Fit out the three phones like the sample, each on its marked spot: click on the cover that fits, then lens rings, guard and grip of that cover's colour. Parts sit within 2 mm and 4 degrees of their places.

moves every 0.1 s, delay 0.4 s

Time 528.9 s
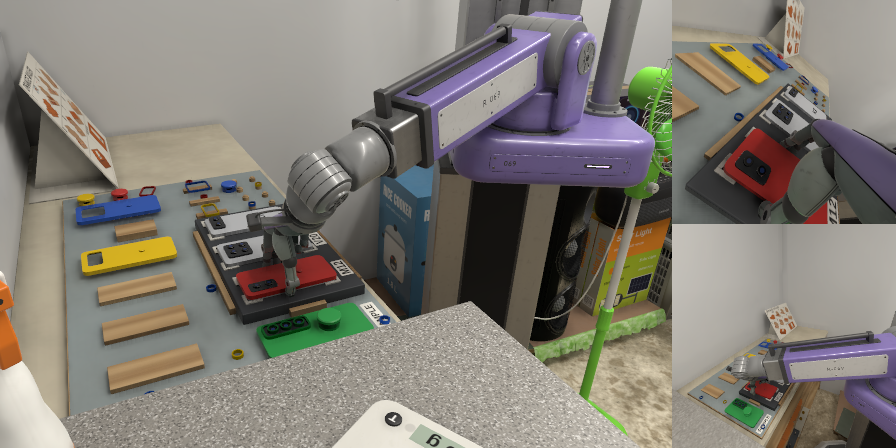C527 R480619438496600498459500591073t515503622i525592622m506591623r493529565l483531557e515564432

Rr499501509l500500506
R500500500l500501509
Rr500501504l500501505
Rt500504500i500497501m500497500r499502505l499502507
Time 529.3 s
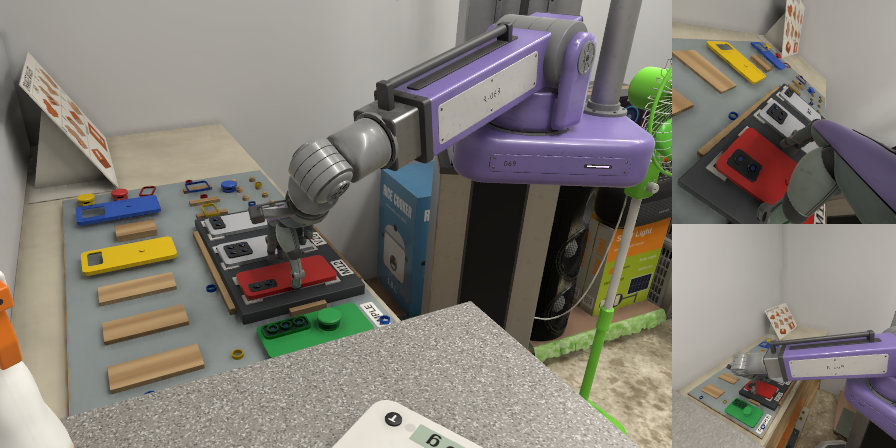C527 R482616439499600500459500591077t515501622i525594622m506593623r493529565l483531557e515561432

Rt500507500i500493501m500493500l500501505
Rt500510500i500490501m500490500
Rt500510500i500489500m500489500
Rt500508500i500490500m500494500
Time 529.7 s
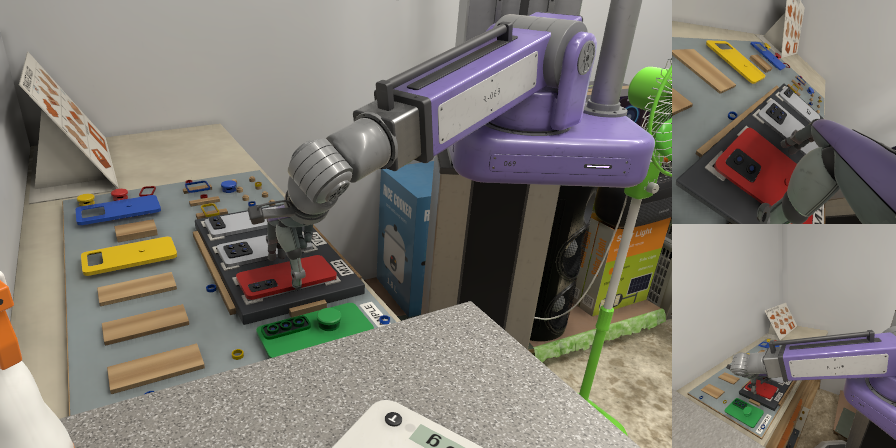C527 R482616439500600500459500591078t515501622i524594622m506593623r492530574l482531566e515561432

Rt500506500i500496500m500495500
Rt500502500m500499500
Rt501509498i499492499m500491498r500499497l501500499
Rt500496500i500498500m500498500r500500499l500501500
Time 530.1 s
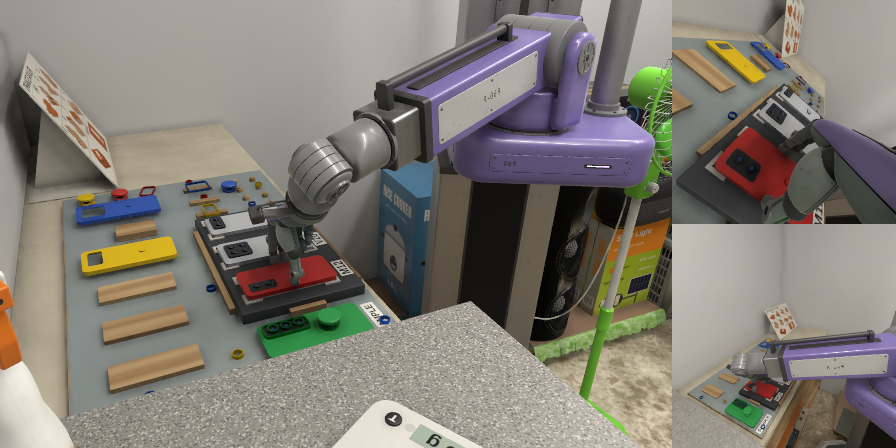C527 R482616439500600500459500591057t515511622i524583623m506583623r491532579l482532570e515561432

Rt500498500l500500501
Rt500502500i500499500m500499500l500500501
Rt502524494i499488499m500488497r500499497l501500498
R500501500t500499500i500501500m500501500r500499500l501500500
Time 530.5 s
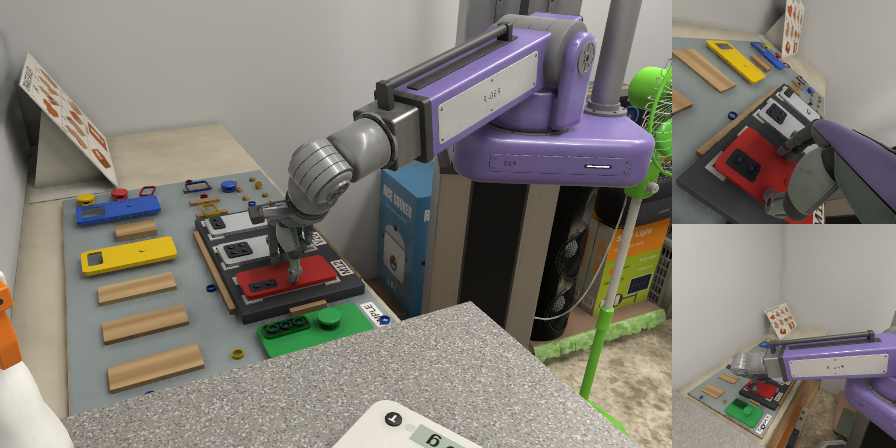C527 R482616439500600500459500591044t515518622i524577623m506578623r491532578l482532570e515561432

R500505500t499494501
R500508500r500500501
R501509500i500503500
R500511500t499494501m500504501
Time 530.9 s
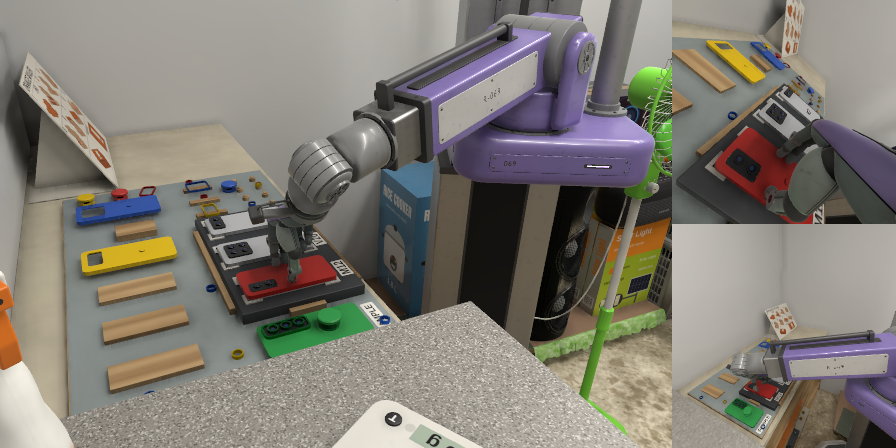C527 R482616439500600500459500591033t516524621i523572623m506572622r491532578l482532570e515561432

R500511500t499493502i500502500m500505502
R500512500t499492502m500506502
Rm500507502
R500510500t499491503i500503500m500508502
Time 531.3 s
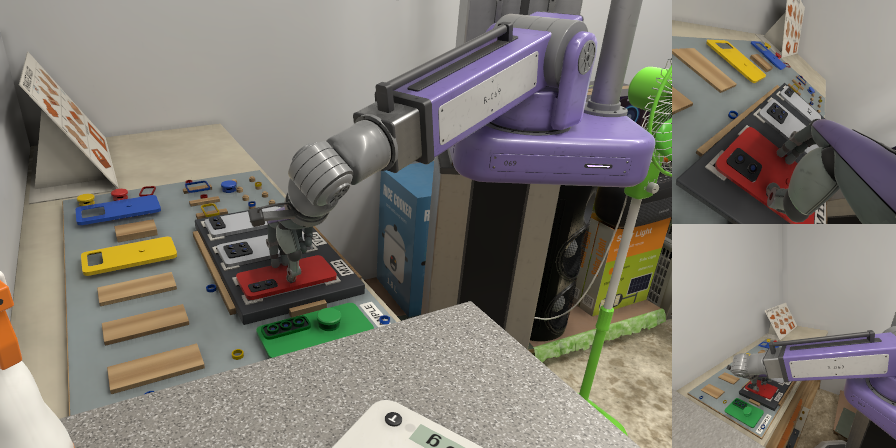C527 R482617439500600500459500591037t516523621i524576623m506574622r491531579l482532570e515562432

R500507500500500499500t499490503
R500504500t498489503m500509503
R500501500t498488503m500510503
R501500499t498487502i500499500
hold
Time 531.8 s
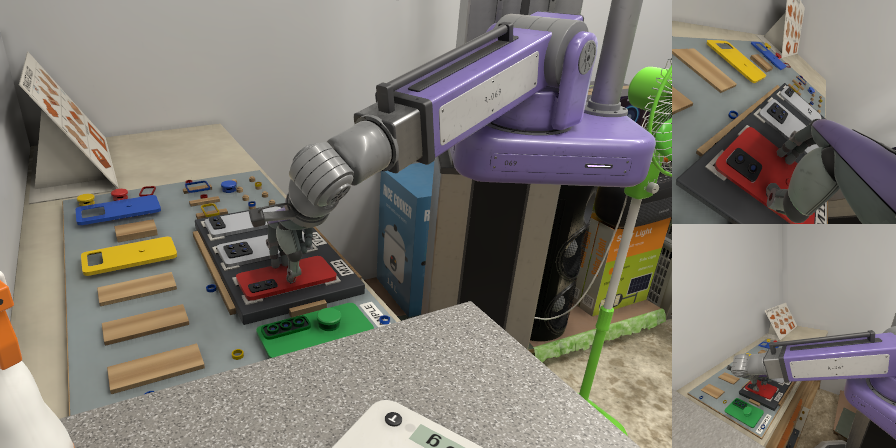C527 R482617439499600500458500591037t516522620i524576623m506573622r491531579l482532570e515562432

hold
Rt500502499m500503500
Rt501507499m500502500
R500500501t501504499i500503500m500505500
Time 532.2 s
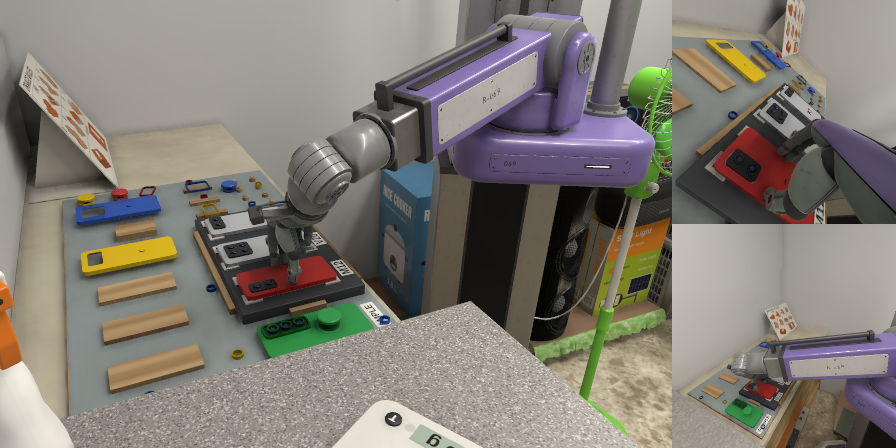C527 R482616439500600500459500591048t515516623i524578623m506579624r491531579l482532570e515562432

R499492501t501498499i500507500m500509499
R495485502t500493499i500510500m500513499
R480486506t500490500i500510500m500508499
R463492512t500489500i500510499m500506500
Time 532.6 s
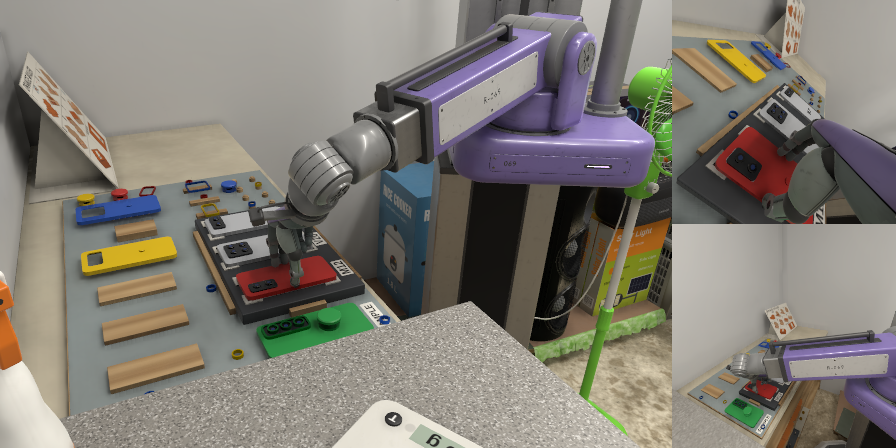C527 R482617439500600500458500591051t514513623i524577623m506581624r491531579l482532570e515562432

R450498515t500489500i500510498m500506500
R445500517t500492500
R443501517i500504499
R444501517
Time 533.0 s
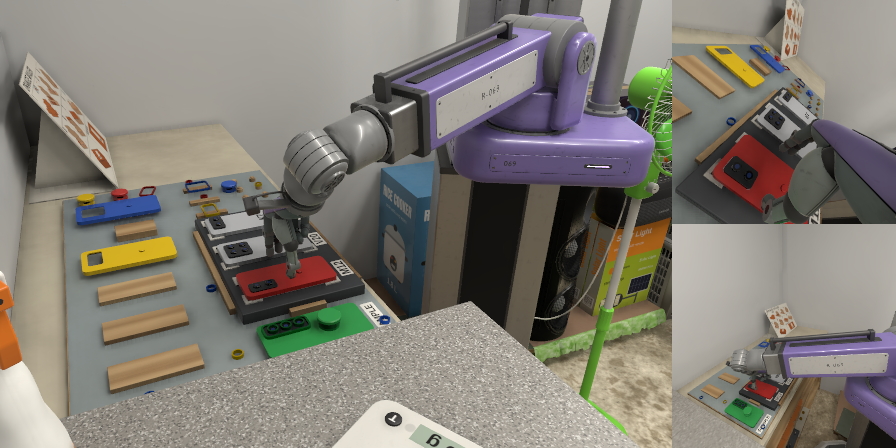C527 R479612440500600500459500591067t515508622i524587623m506592623r491531579l482532570e512558433

R444501517
R443501518
R443501518
R443501517
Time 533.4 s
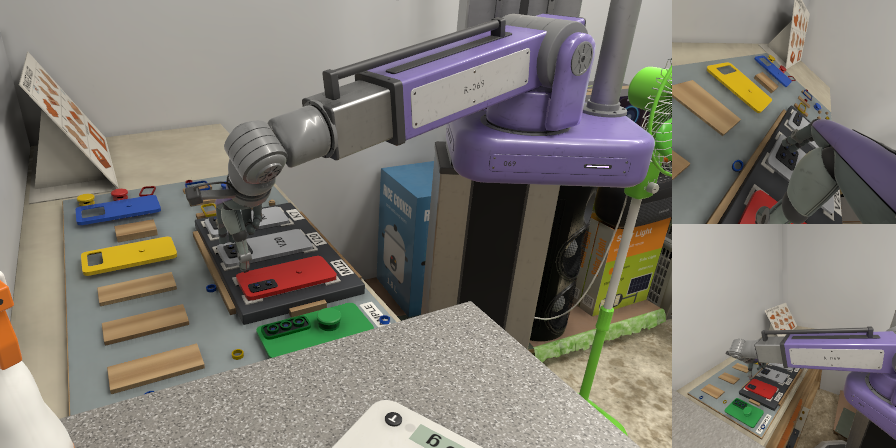C527 R458612447501600500459500591085t515498622i524597621m506598623r491531579l482532570e493558437

R444501517
R444501517
R450504516
R458507513
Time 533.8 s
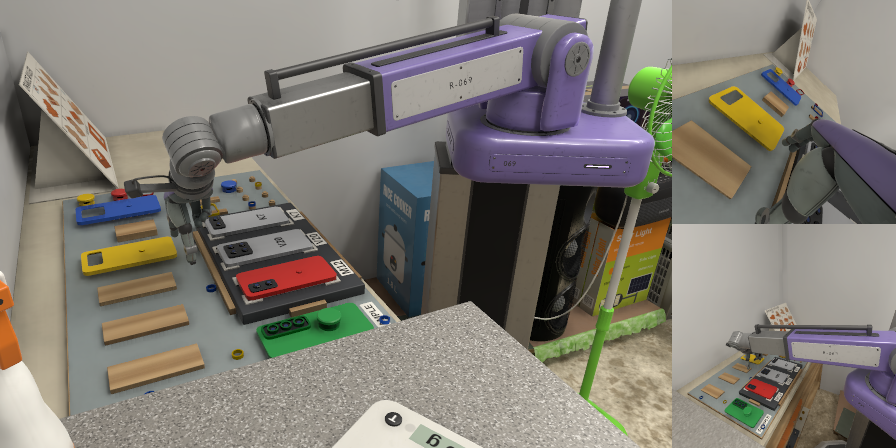C527 R435613454501600500459500591086t515497622i524597621m506598623r491531579l482532570e472559441

R475512507
R490514503
R499510500
hold
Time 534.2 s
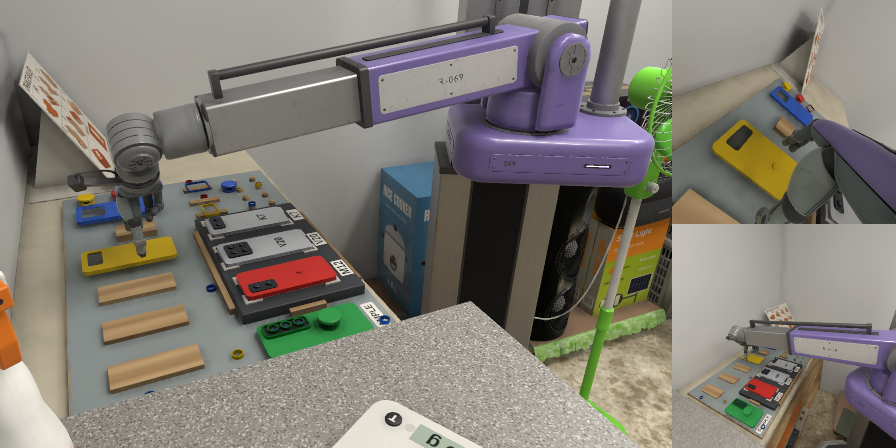C527 R413614461501600500459500591086t515497622i524597621m506598623r491531579l482532570e451560446

hold
hold
R501499500
hold
